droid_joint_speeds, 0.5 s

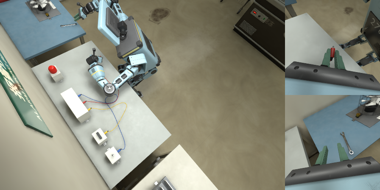R joints -8 94 63 125 -114 63 45, 548 -423 993, 82 -2 -57, -2 -100 0, 32. L joints 120 39 -78 117 -58 65 -46, 388 16 892, -35 -64 -69, -88 48 0, 14. Torso joints 267. Base. Camera 410 1038 2186, -23 -37 -90, -95 27 13

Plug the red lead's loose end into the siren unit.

[0.00, 0.00, 0.00, -0.01, 0.00, -0.01, -0.01, 0.71, 0.00, -0.01, 0.00, -0.01, 0.00, 0.00, 0.00, 1.00, 0.000, 0.002, -0.004, -0.017]
